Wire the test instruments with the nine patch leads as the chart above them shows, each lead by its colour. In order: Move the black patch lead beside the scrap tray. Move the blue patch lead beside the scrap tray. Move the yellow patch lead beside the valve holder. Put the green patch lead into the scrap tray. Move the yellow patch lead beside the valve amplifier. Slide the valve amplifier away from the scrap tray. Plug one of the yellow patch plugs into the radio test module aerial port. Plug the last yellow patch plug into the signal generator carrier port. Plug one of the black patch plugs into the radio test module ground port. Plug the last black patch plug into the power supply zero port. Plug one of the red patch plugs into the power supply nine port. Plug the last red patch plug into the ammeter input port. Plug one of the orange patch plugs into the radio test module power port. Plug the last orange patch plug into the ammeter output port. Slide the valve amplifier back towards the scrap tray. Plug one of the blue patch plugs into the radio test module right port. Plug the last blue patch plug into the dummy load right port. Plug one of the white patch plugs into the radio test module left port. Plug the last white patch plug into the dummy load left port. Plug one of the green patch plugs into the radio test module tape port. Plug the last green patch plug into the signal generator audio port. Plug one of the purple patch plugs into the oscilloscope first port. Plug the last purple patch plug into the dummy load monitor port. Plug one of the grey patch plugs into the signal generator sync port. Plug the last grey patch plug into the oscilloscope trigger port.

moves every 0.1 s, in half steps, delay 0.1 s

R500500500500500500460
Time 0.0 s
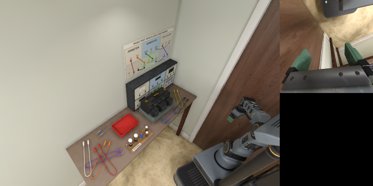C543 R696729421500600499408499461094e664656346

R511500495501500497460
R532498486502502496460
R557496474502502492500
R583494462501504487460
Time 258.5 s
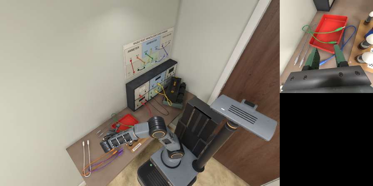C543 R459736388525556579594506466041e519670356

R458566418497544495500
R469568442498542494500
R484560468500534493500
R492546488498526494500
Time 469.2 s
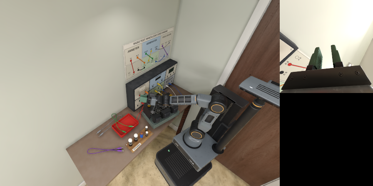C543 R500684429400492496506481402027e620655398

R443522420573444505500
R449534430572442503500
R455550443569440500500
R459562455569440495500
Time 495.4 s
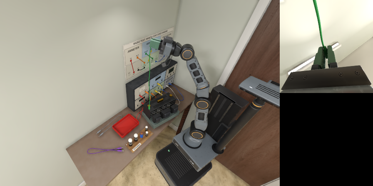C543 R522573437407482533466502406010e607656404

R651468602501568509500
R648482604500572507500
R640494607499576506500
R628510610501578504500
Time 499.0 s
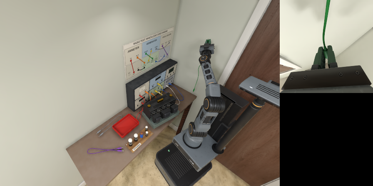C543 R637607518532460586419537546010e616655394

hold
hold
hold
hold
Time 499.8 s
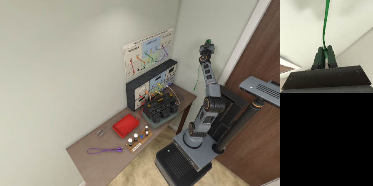C543 R637607518532460586419537546010e616655394

hold
hold
hold
hold
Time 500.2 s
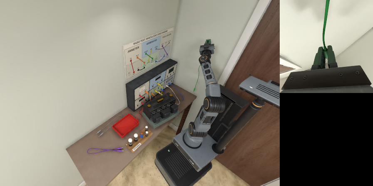C543 R637607518532460586419537546010e616655394

hold
hold
hold
hold
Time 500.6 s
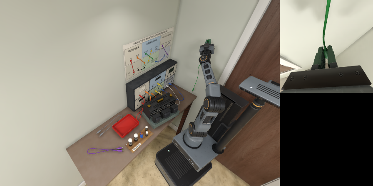C543 R637607518532460586419537546010e616655394

hold
hold
hold
hold
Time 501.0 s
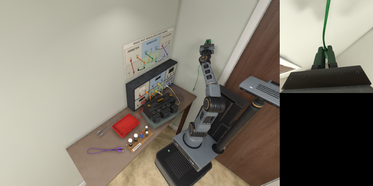C543 R637607518532460586419537546010e616655394

hold
hold
hold
hold
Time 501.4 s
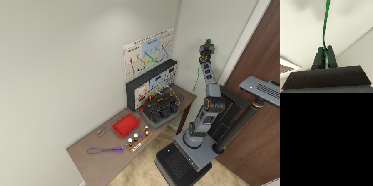C543 R637607518532460586419537546010e616655394

hold
hold
hold
hold
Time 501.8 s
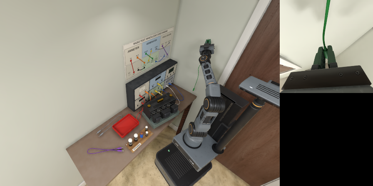C543 R637607518532460586419537546010e616655394

R501520502496500508500
R502546503489502517500
R501580504480506525500
R501608504472512530500
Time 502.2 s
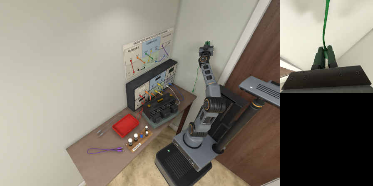C543 R637616518537470588417531545010e617655393

R496632501461516535500
R484644494453516538500
R468646480447514540500
R460644471444512539500
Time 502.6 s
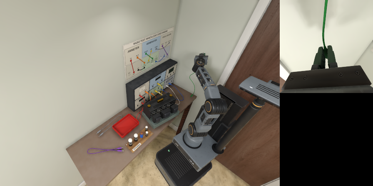C543 R634645516550509586415523547010e618656390

R456638466443508540500
R456634466443506540500
R457634468442506539500
R460636471442506536500
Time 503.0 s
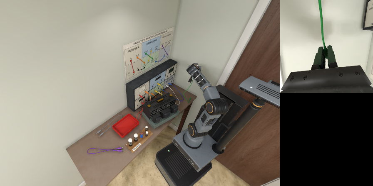C543 R624674509545555570411518543010e618656391

R467640483444506535500
R476646497445506534500
R490646518452506529500
R504640536460504526500
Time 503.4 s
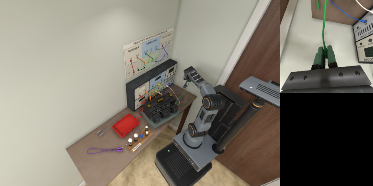C543 R619704508531586541410513541010e616655403

R515634548467504522500
R520628556471504521500
R522626562475504521500
R523624564477502520500
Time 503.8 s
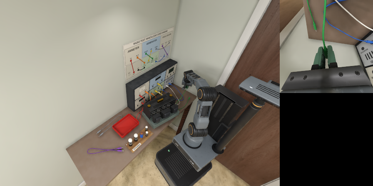C543 R623731519516597519409507541010e616660427

R521620558479502519500
R516612547479502519500
R510588529482502517500
R503560512486502512500
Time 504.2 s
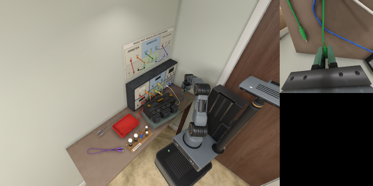C543 R626754529503600504409501542010e620672448

R501530502493502507500
hold
R500498500
hold
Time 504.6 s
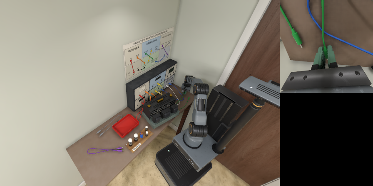C543 R627758529500600500410500543010e621674451

R498500501
R498504501
R499508503
R501512502
R500512500
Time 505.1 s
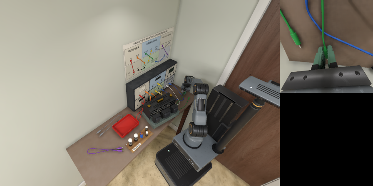C543 R626760529500600501410500543010e621675452

R499512498
R500512500
R500512500
R500510500
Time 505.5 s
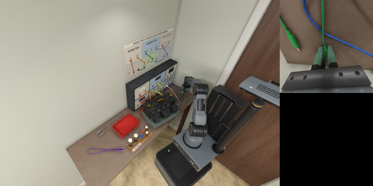C543 R626762529500600500410500543010e621676452

R500500500
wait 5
R500500500500500500514
hold
hold
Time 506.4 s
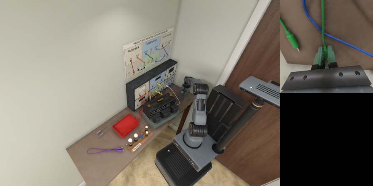C543 R626762529500600500410500543010e621675452

hold
hold
hold
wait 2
R504486499501490494518
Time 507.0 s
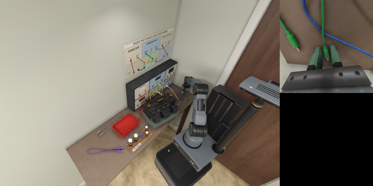C543 R626762529500600500410500543024e621675452

R507472500503480486500
R510456501507470478500
R513448501508462473500
R517446503507454467500
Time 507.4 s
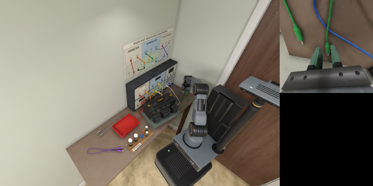C543 R628755529510599505404509528030e619672448

R518450505504448462500
R518460505501448461500
R517470503499448462500
R515480505496448462500
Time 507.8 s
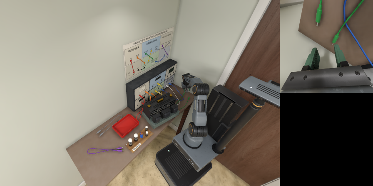C543 R632746530533593515406534492042e616668443

R512486507494450461500
R509490506492450462500
R509494506491448461500
R509494506491448461500
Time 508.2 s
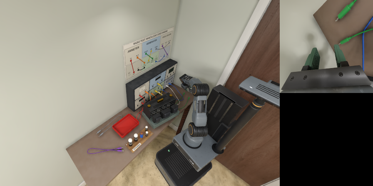C543 R634743531549583526429556458042e614667441

R507494507489450462500
R504496507487450463500
R502496506487448463500
R499496506487448463500
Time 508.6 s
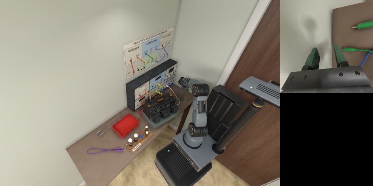C543 R636742533558572538461565435042e613666439

R495496503486450464500
R491498501485452462500
R489498498485450462500
R486498493483450463500
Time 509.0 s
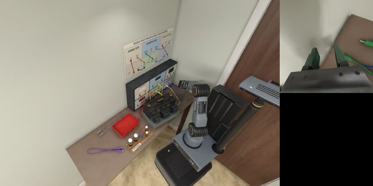C543 R635742534559561553507562422042e613664436

R483500492483450463500
R480504492483452463500
R482510490482452462500
R482518490480450463500
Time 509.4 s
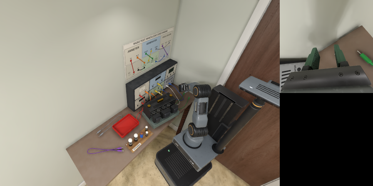C543 R631742532551553567554541427042e613662432

R485526491479452464500
R486536493478456467500
R489542495479460468500
R494538499483470475500
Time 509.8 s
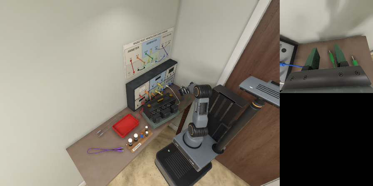C543 R627748530540553575584513447042e613662433

R497528499489480483500
R499516498494490492500
hold
R500500500500500500500
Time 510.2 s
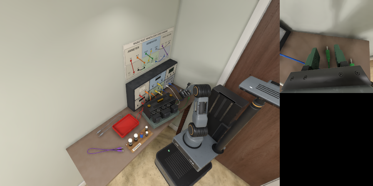C543 R627753530536554576590500457042e614663435

hold
R500500500500500500482
R500504500
R501508502498502501500
R501512502498504501500
R498512501
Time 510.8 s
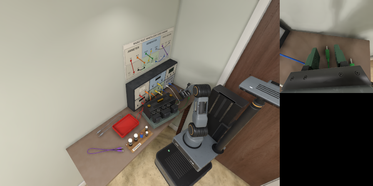C543 R627754530536555575590500457036e614664436

R498512501
R500512500
R502512499
R500512500
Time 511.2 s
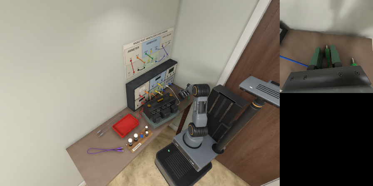C543 R627757530537555575590500456024e613665438

R500512500
R500512500
R500500500
hold
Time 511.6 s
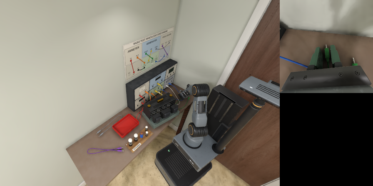C543 R627758530537554575590500456024e613665439

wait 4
R500500500500500500476
hold
hold
hold
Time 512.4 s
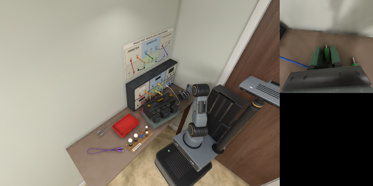C543 R627758530537555575590500456024e613665438

hold
hold
hold
hold
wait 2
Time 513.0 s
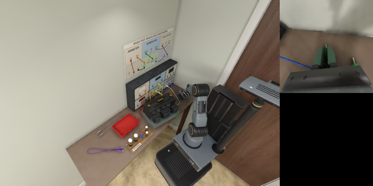C543 R627758530537555575590500456010e613665438

R492482488498496504500
R483460478496488508500
R463434469494476513500
R444422465490466518500
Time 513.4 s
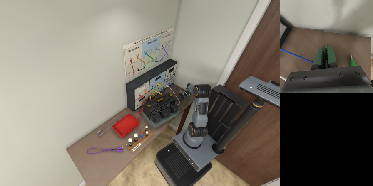C543 R623750526527559576593504464010e614661429

R423430470488456522500
R407450475486448526500
R401468481484444527500
R401474484488444529500
